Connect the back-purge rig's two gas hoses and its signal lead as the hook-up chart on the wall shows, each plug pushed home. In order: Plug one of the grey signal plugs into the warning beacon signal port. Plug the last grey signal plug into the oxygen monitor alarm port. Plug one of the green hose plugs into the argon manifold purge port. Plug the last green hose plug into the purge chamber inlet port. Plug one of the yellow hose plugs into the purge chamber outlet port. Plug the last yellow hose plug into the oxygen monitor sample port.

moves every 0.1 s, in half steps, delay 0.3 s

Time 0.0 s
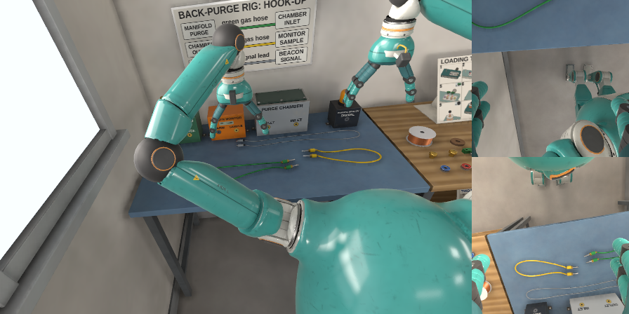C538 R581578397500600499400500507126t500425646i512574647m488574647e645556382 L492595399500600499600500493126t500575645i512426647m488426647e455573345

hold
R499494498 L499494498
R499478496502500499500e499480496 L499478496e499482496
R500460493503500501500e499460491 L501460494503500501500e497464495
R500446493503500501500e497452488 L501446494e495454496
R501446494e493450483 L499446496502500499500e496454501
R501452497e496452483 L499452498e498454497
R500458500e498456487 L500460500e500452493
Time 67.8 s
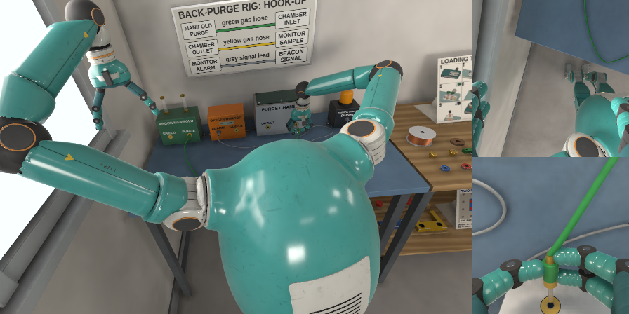C538 R555671505498599516400500491007t500487629i512510630m488512631e613588454 L418575397501600500595500531126t500575645i512426647m488426647e406550331

R499500520e487496506
R499500520
R500498524502500499500
R499500527
R499500527
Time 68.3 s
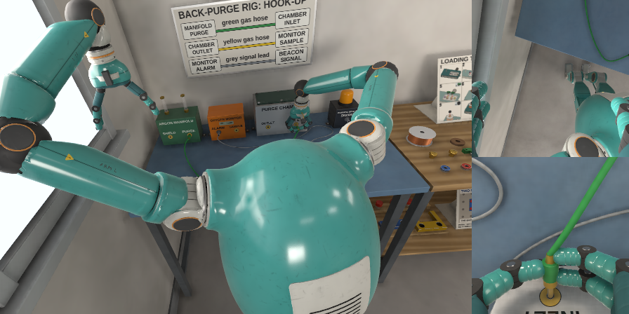C538 R555671509498599516400500491007t500487629i512510630m488512631e611588455 L418575397501600500595500531126t500575645i512426647m488426647e406550331

R500500529
R500500524
hold
hold
R501500509
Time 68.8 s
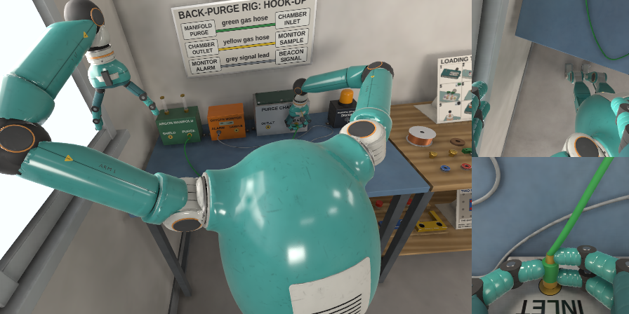C538 R555671514499599516400500491007t500487628i512510630m488512631e608589457 L418575396501600500595500531126t500575645i512426647m488426647e406550331

R501500502
R501500497
R501500494
hold
hold
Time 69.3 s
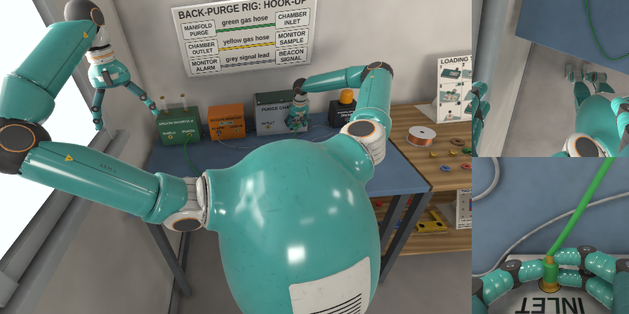C538 R555671514499599517400500491007t500487628i512510630m488512631e608589457 L418575397501600500595500531126t500575645i512426647m488426647e406550331

hold
R501500497t500512492i500491494m500489493
Rt500499499i500503498m500501497
R501500497t500491500i500511500m500509499
R501498494t500489501i500512500m500510500
R500494490t500489502i500512501m500510501
R499488488t500495501i500505501m500505501
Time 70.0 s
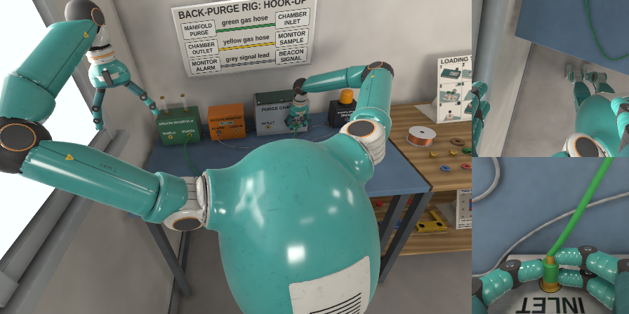C538 R555671514499599517400500491009t500486629i512511630m488513631e609589457 L418575397501600500595500531126t500575645i512426647m488426647e406550331

R500484486t500499500m500501500
R502480477t500501500i500499500
R501478470
R501476463
R500478461
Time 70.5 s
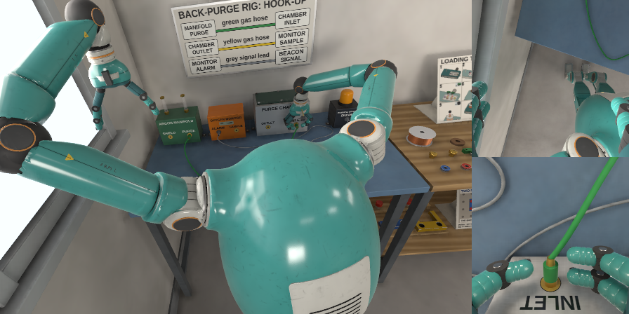C538 R555668511499599517400500491031t500475629i512523631m488523631e610588456 L418575397501600500595500531126t500575645i512426647m488426647e406550331

R500484468
R500490478
R500494490
R501498497
hold
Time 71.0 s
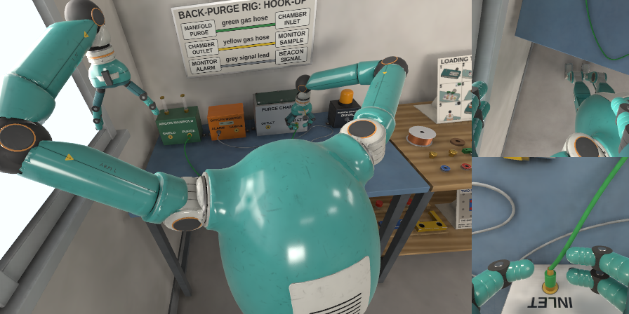C538 R555663502499599517400500491030t500476630i512523631m488523631e616584452 L418575397501600500595500531126t500575645i512426647m488426647e406550331

hold
R502502496498492501500t500501500i500499500m500499500
R503502491498480501500t500506497i500495498m500495498
R507504481498466504500t500501499i500499499m500499499e517494486
R511506473496454505500t500506497i500495498m500495498
R513504472493444504500t500500501i500499501m500499501
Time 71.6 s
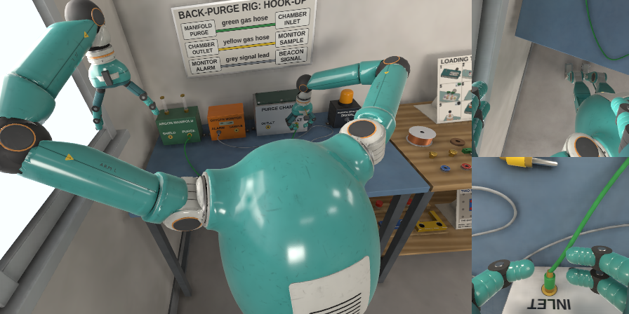C538 R555662501498599516401500487029t500476630i512522631m488522631e617584451 L418575397501600500595500531126t500575645i512426647m488426647e406550331

R513506469492440503500t500502500i500498500m500498500
R513506469492440503500t500499502i500501502m500501502
R513506469492440503500
R513508469492440503500
R510506469494440502500
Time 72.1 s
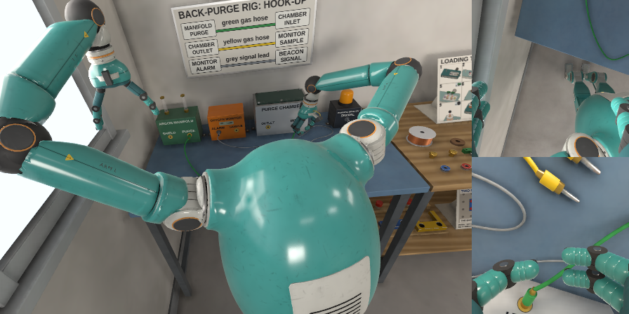C538 R558664493488599508418495443021t500481628i512519630m488519630e623584446 L418575397501600500595500531126t500575645i512426647m488426647e406550331

R511506471493440500500
R511506471492440498500e497498502
R510508472492442498500
R508504473493446497500
R505504479494460499500
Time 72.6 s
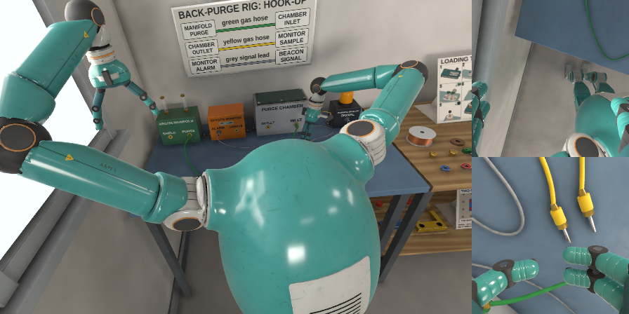C538 R561665484486599494462489408023t500480629i512520631m488520631e627586443 L418575397501600500595500531126t500575645i512426647m488426647e406550331

R504502488497476499500
R504502495499488498500
hold
hold
hold
